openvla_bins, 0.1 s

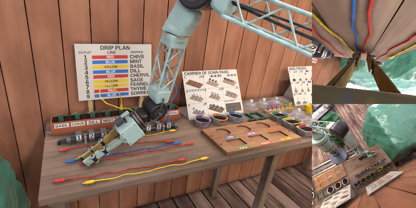R -274 221 923, -79 61 -8, 37 38 -85, 24. Base. Camera 602, 6 -92 -38

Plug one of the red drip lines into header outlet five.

128 128 128 128 128 128 0 128 128 128
